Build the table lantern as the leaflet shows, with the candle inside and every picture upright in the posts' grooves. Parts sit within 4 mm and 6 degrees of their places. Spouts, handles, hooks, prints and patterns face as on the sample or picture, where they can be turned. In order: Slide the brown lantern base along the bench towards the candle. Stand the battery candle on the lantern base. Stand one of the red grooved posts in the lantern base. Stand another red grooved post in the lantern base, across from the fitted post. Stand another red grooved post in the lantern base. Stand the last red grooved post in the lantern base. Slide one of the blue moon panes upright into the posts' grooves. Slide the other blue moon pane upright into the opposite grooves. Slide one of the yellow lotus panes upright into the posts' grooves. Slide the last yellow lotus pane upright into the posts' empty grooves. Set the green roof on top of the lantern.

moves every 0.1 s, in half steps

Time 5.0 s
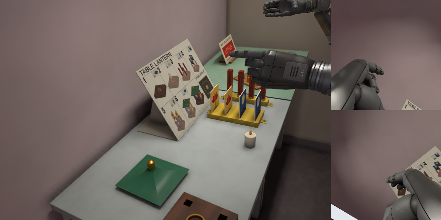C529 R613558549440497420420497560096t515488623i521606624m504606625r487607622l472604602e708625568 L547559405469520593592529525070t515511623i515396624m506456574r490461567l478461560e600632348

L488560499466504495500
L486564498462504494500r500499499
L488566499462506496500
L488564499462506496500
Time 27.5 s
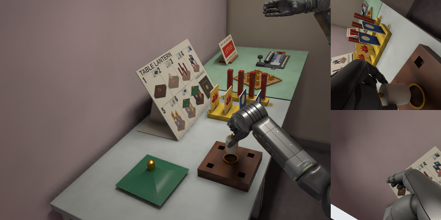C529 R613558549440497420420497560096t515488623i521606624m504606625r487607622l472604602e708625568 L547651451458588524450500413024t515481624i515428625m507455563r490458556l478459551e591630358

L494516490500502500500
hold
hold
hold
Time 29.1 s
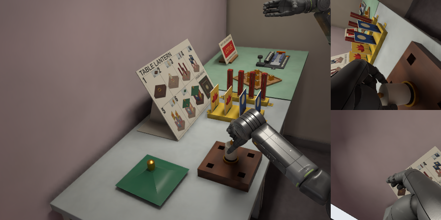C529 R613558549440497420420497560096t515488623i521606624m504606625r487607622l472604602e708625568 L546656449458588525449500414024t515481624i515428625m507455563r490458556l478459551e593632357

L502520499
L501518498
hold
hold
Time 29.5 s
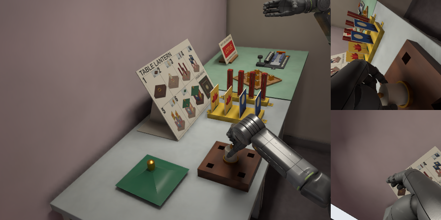C529 R613558549440497420420497560096t515488623i521606624m504606625r487607622l472604602e708625568 L546660450459588525449500414024t515481624i515428625m507455563r490458556l478459551e594633357

hold
L502498499t500490498i502510498
Lt499500500i500501500
Lt500501500i500499500
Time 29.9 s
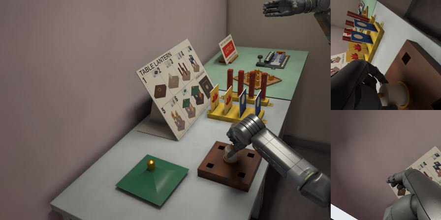C529 R613558549440497420420497560096t515488623i521606624m504606625r487607622l472604602e708625568 L547660450458588525449500414026t514482624i515427625m507455563r490458556l478459551e594633357

L501498498t500501500i499498500
Lt501501500i500498500
Lt500502500i500498500
Lt500508500i500492500m500501504r500500503l500500502
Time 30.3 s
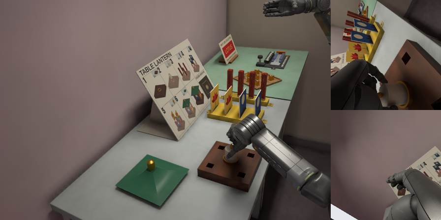C529 R613558549440497420420497560096t515488623i521606624m504606625r487607622l472604602e708625568 L547660449458588525449500414029t515484624i515424625m507455563r490458556l478459551e594633357

Lt500507500i500492500m500502507r500501504l500501503
Lt500505500m500502507r501503505l501502506
Lt500501500m500500506r500501506l501502505
Lm500499505l500500503
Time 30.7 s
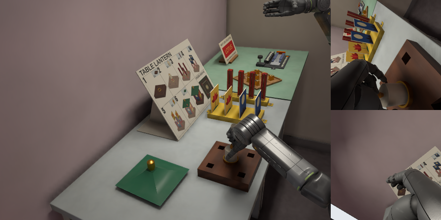C529 R613558549440497420420497560096t515488623i521606624m504606625r487607622l472604602e708625568 L547660449458588525449500414038t515490624i515417625m507457571r490460563l479461557e594633357

Lr500499503l500500502
L501494498r500500502l500500502
L501486498
L501474498
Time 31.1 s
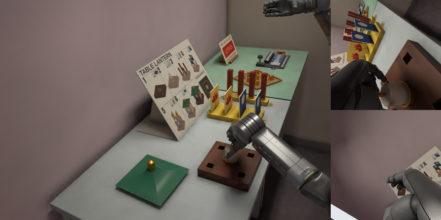C529 R613558549440497420420497560096t515488623i521606624m504606625r487607622l472604602e708625568 L546658449458588525449500414038t515490624i515417625m507456574r490460565l478461559e594633357

L502462501r500500501
L502448501
L502434499
L501422498
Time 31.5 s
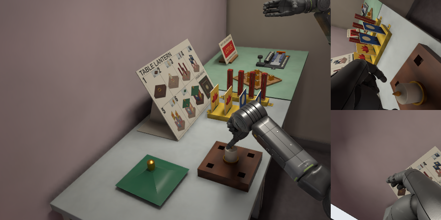C529 R613558549440497420420497560096t515488623i521606624m504606625r487607622l472604602e708625568 L547647449458588525449500414038t515490624i515417625m507456574r490460566l478461559e591629357

L500418500
L500426500
L502444499
L502468499
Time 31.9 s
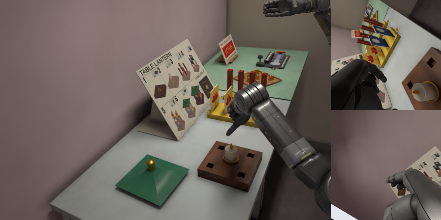C529 R613558549440497420420497560096t515488623i521606624m504606625r487607622l472604602e708625568 L547634449458588525449500414038t515490624i515417625m507456574r490460566l478461559e587624359

hold
L501496498
L501498498
hold
B502497500
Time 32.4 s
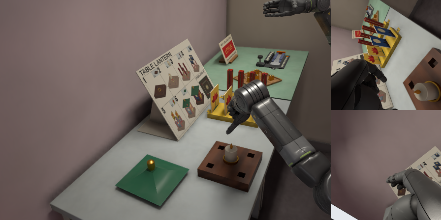C529 R613558549440497420420497560096t515488623i521606624m504606625r487607622l472604602e708625568 L546633449458588525449500414038t515490624i515417625m507456574r490460566l478461559e587623360

B506486499
B512472497
B517459496
L505498520498500501500 B521451495
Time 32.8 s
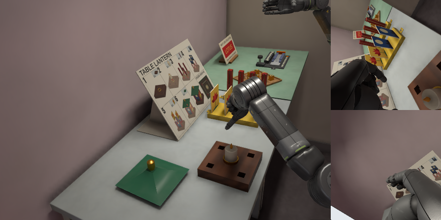C529 R615557559439498421421497561096t515488623i521606624m504606625r487607622l472604602e710625579 L547633460459587526449501414038t515490624i515417625m507456574r490460566l478461559e587624372

B522447495
B522448495
B519457496
B514468497
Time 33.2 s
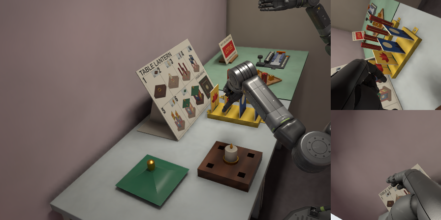C529 R619559587438497421422497562096t515488623i521606624m504606625r487607622l472604602e714625602 L550633488458588525448499415038t515490624i515417625m507456574r490460566l478461559e588623396

B507483498
hold
hold
hold
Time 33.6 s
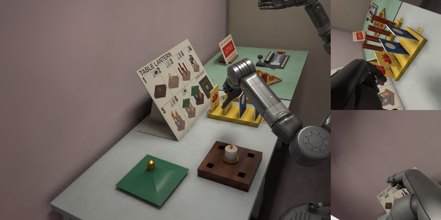C529 R619558589438498422422497562096t515488623i521606624m504606625r487607622l472604602e715624606 L550633491459587525448500415038t515490624i515417625m507456574r490460566l478461559e589623400

hold
hold
hold
hold
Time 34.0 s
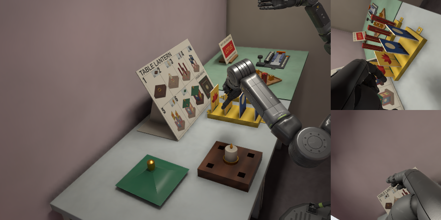C529 R619558590438497422422497562096t515488623i521606624m504606625r487607622l472604602e715625606 L550633492459587525447500415038t515490624i515417625m507456574r490460566l478461559e588624401

hold
hold
L508496515t500498500i500503500
L518496540500498500500t500492500i500505500
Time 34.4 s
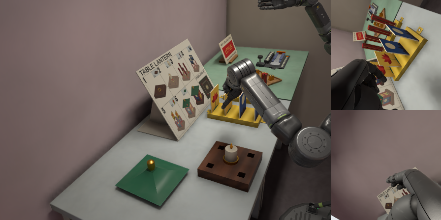C529 R619558589438497422422497562096t515488623i521606624m504606625r487607622l472604602e715625606 L551633493459587525448500415038t515490624i515418625m507456574r490460566l478461559e588624402

L529494562499498498500t500490500i500505500
L535492571499498498500t500496500i500505500
L547490581500498500500t500497500i500505500
L553490587500498500500i500502500
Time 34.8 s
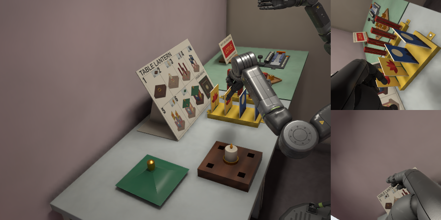C529 R619558590438497422422497562096t515488623i521606624m504606625r487607622l472604602e715625606 L557632508459588524449500414027t515482625i515424625m507456574r490460566l478461559e584625413

L558490590t501492499i501508499m500500499r500500498l501500499
L560490591t501500500i500501500m500500501r500501500l501500500
L560490591500498500500t501493499i501508499m500500499r500500499
L558490590t500502500i500498500m500500501r500500501
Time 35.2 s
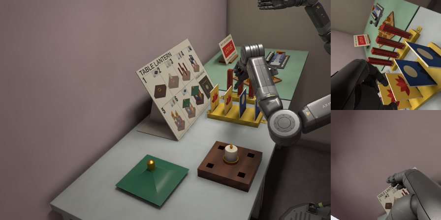C529 R619558590438497422422497562096t515488623i521606624m504606625r487607622l472604602e715625606 L569630527459588523450499414021t516478624i515429625m507457574r490460566l479461559e581625431

L559490588
L559490588i499496501
L560490586502498499500
L560490586
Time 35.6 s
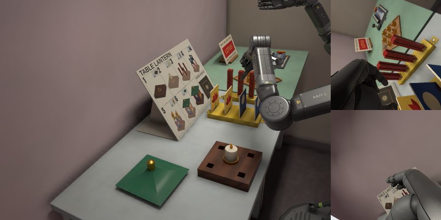C529 R619558590438497422422497562096t515488623i521606624m504606625r487607622l472604602e715624606 L581629547460589523451500413023t515480624i515426626m507457574r490460566l479461559e582623450

L559494588
L557500588500500500500
L554508583
L549516573
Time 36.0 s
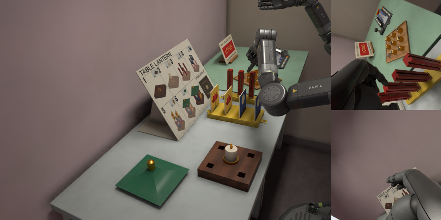C529 R619558590438497422422497562096t515488623i521606624m504606625r487607622l472604602e715624606 L593629566460589522451499413023t515480624i515426626m507457574r490460566l479461559e588621468

L536528549502498501500
L522540527
L508546508
L502546501
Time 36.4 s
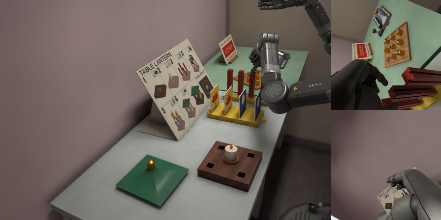C529 R619558590438497422422497562096t515488623i521606624m504606625r487607622l472604602e715624606 L598637574460589522452500412023t515480624i515426626m507457574r490460566l479461559e592624473

L501540498
L501534498
L501520496
hold
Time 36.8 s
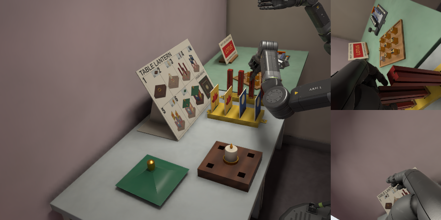C529 R619558590438497422422497562096t515488623i521606624m504606625r487607622l472604602e715624606 L598645574460589522452500412023t515480624i515426626m507457574r490460566l479461559e593628472

hold
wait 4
L499496496
hold
hold
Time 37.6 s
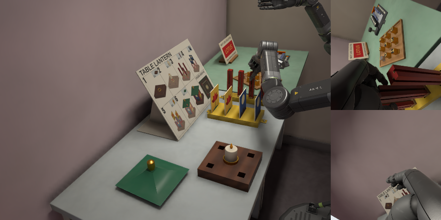C529 R619558590438497422422497562096t515488623i521606624m504606625r487607622l472604602e715624606 L598644574460589522452500412023t515480624i515426626m507457574r490460566l479461559e593628471

hold
Lt500495500i500506499
hold
Lt500495500i500506500
Lt500496500i500504500
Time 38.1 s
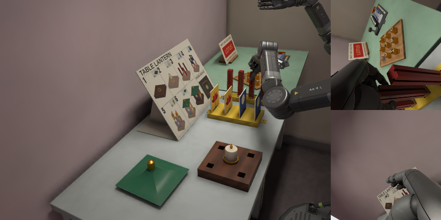C529 R619558590438497422422497562096t515488623i521606624m504606625r487607622l472604602e715624606 L598644574460589522452500412015t515475624i515432625m507457574r490460566l479461559e593628471

Lt500497500i500504500
Lt499497500i500505500
Lt499496500
Lt500496500i501504500
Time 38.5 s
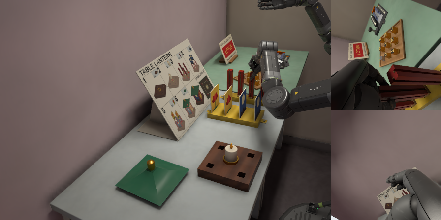C529 R619558590438497422422497562096t515488623i521606624m504606625r487607622l472604602e715624606 L598644574460589522452500412011t515472624i515436626m507457574r490460566l479461559e593628471

Lt501493498i501508498
Lt503477491i505524490m500500497r500500497l500500498
Lt505462482i508537480
Lt505459479i507540476m500500497r500500497l500500497
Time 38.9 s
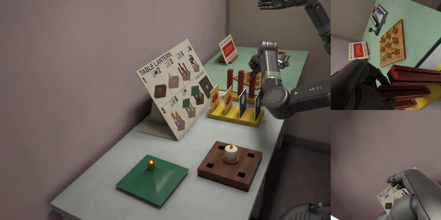C529 R619558590438497422422497562096t515488623i521606624m504606625r487607622l472604602e715624606 L598644574460589522452500412007t516469624i518438625m507456572r490460564l479460557e593628471

Lt505459479m500500497r500500497
Lt506459478i508540476m500500497r500500497l501499498
Lm500500497r500500497l501499498
Lm500500497r500500497l500499498
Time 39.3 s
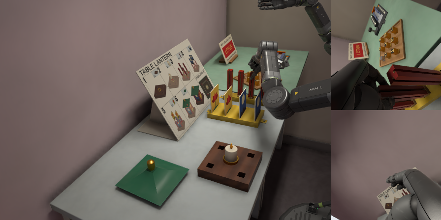C529 R619558590438497422422497562096t515488623i521606624m504606625r487607622l472604602e715624606 L598644574460589522452500412006t515468623i516438625m507456568r490460560l479460555e593628471

hold
L501486496t506460479m500500497r500499497l500500498
L503468497
L502450499m500500497l500499498
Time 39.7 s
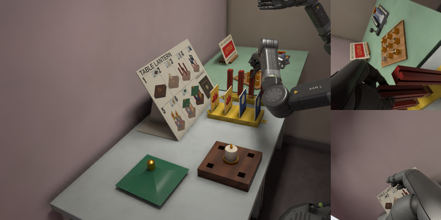C529 R619558590438497422422497562096t515488623i521606624m504606625r487607622l472604602e715624606 L598640574460589522452500412006t515468623i516437625m507456565r490459557l479459553e593626472

L501442498500496500500
L497436495501488498500m500499498r500499499
L494430492500476500500
L487426488500468500500
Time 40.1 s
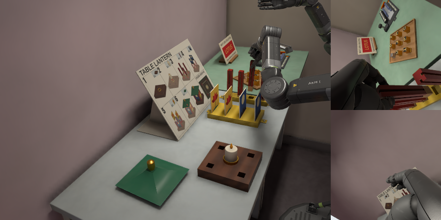C529 R619558590438497422422497562096t515488623i521606624m504606625r487607622l472604602e715624606 L597627573457589517463500407007t515468623i515438625m507455563r490458556l478458552e591620475

L477426479500464500500r499499499l500500499
L464432472500462500500e480440499
L454438465500462500500e474436489
L442444455500460500500
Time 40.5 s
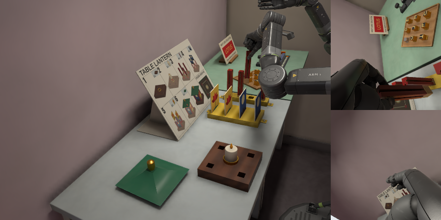C529 R619558590438497422422497562096t515488623i521606624m504606625r487607622l472604602e715624606 L588614567455589505489500401007t515468623i515437625m507455563r490458556l478458551e588608475

L435452449500460500500
L428458445499462502500
L421462439499462502500
L418468434500462500500e473460455
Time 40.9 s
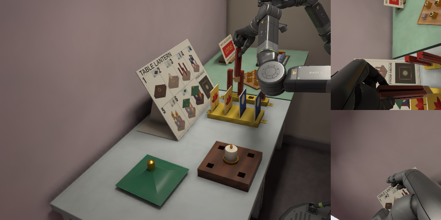C529 R619558590438497422422497562096t515488623i521606624m504606625r487607622l472604602e715624606 L573606555455589492517500401007t515468623i515437625m507455563r490458556l478458551e584602470

L415472430500462500500e472454451
L422476429500462500500e475454448
L432480428498462499500e481466454
L439480426500462500500e486476461
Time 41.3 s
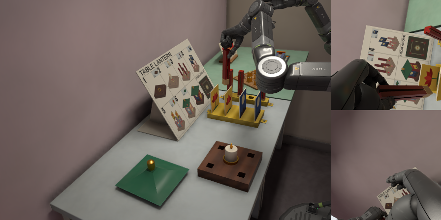C529 R619558590438497422422497562096t515488623i521606624m504606625r487607622l472604602e715624606 L557601540459589480544500410007t515468623i515437625m507455563r490458556l478458551e578594459

L446484425500462500500e489484466
L452488425499462502500
L458490425499460502500
L465490424500462500500
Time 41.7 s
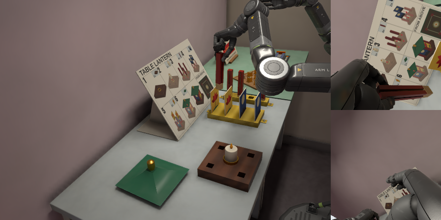C529 R619558590438497422422497562096t515488623i521606624m504606625r487607622l472604602e715624606 L548599524466589470567501426007t515468623i515438625m507455563r490458556l478458551e576592451

L468492421498460499500
L473496422498462499500e492478461
Re500500500 L478498421500462500500e493464450
L482498421500462500500e496460447
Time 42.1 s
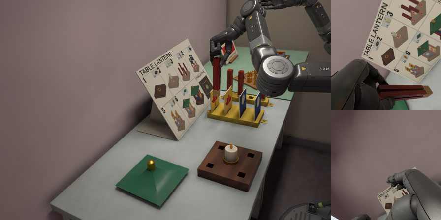C529 R619558590438497422422497562096t515488623i521606624m504606625r487607622l472604602e715624606 L542599507476589461585500447007t515468623i515438625m507455563r490458556l478458551e575588442

L486500422500462500500e499462450
L491500419500460500500e501460449
L493504417500460500500e503464449
L495504418498462499500e507460452
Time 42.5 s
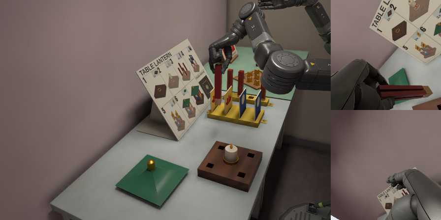C529 R619558590438497422422497562096t515488623i521606624m504606625r487607622l472604602e715624606 L541600491488589456596500473007t515468623i515438625m507455563r490458556l478458551e575580431

L499506419498462499500e512454449
L503506418500462500500e517448446
L505506419500462500500e518452447
L508508417500462500500e521452454
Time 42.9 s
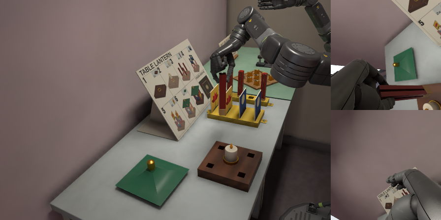C529 R619558590438497422422497562096t515488623i521606624m504606625r487607622l472604602e715624606 L542601474500589454600500501007t515468623i515438625m507455563r490458556l478458551e578570420

L510510416500460500500e523456452
L512512418500462500500e525462455
L513512421500462500500e524468459
L513516423500462500500e523474463
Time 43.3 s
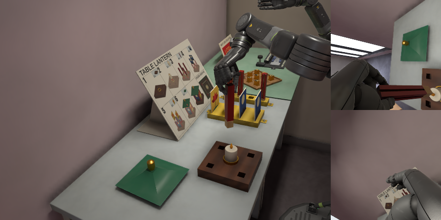C529 R619558590438497422422497562096t515488623i521606624m504606625r487607622l472604602e715625606 L545605457513589456596501529007t515468623i515438625m507455563r490458556l478458551e583562410

L512520425500462500500e521476466
L511524428499462498500t507461479r500499500e517488469
L511528430499460498500e514492473
L509534436500462500500e511498476
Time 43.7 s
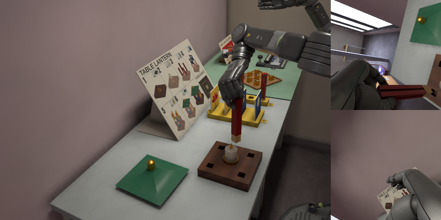C529 R619558589438497422422497562096t515488623i521606624m504606625r487607622l472604602e715624606 L548610443525589461584500555007t516468623i515438625m507455563r490457556l478458551e587559403

L509538442500462500500e508504477
L510544447500462500500e504508485
L506552454500462500500
L504556462500464500500
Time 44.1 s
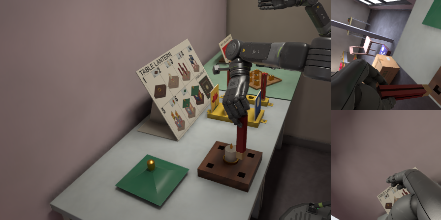C529 R619558589438497422422497562096t515488623i521606624m504606625r487607622l472604602e715624606 L550621432535589470566500575007t517468623i515438625m507455563r490457556l478458551e588561399

L503560472498466499500
L503554482498472499500
L502542492500480500500
L503524497500488500500
